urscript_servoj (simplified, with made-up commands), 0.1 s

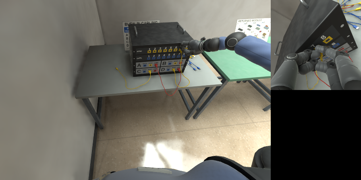R joints 56 73 -57 104 -34 -13 -122, 913 -484 1076, 79 28 -55, -29 -62 -73, 0, tips 0 1 161, 15 7 171, -15 -25 119. Torso joints 751. Base. Head -7 49. Camera 129 -19 1563, 64 -8 -76, -13 -99 -1
servoj([0.9829, 1.2697, -1.0033, 1.8097, -0.6003, -0.2230, -2.1330])
rq_move(255)
set_thumb([0.000, 0.001, 0.161])
set_index([0.015, 0.007, 0.171])
set_middle([-0.015, -0.025, 0.119])
set_torso([0.751])
set_base([0.000, 0.000, 0.0000])
set_head([-0.1261, 0.8620])

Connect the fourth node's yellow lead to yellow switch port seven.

servoj([0.9809, 1.2664, -1.0041, 1.8033, -0.5966, -0.2165, -2.1387])
set_thumb([0.000, 0.000, 0.165])
set_index([0.015, 0.000, 0.167])
set_base([0.000, 0.000, 0.0002])
